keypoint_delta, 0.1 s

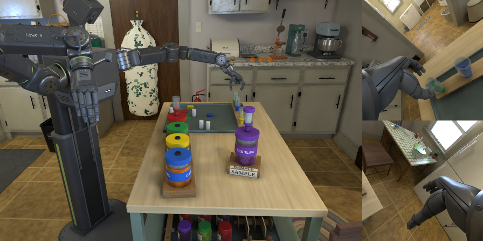R -248 261 688, 0 100 0, 32 0 -95, 81, tips 13 -10 103, 18 89 104, 3 90 105, -11 90 102, -24 88 86. L 321 459 1538, 0 100 0, -100 0 -2, 47, tips 13 -10 105, 20 -69 105, 5 -69 105, -8 -34 56, -18 -33 50. Base. Camera 1447, -1 39 92, 100 2 0

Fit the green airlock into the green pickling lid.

R500500500 L499511499504499501495499501t500500500i500500500r500500500l500500500 B500500500
